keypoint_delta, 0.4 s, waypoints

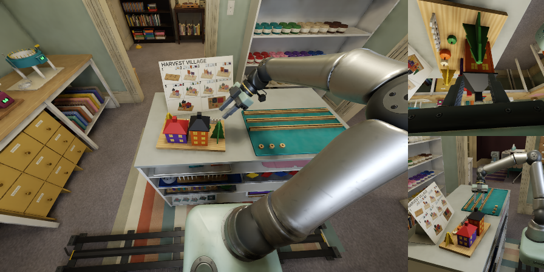R 86 399 452, -63 77 -13, 21 1 -98, 42. Base. Head -2 51. Camera 590, 0 78 62, 100 0 0

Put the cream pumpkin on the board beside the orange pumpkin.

R577511459501501499501501500 B500500500
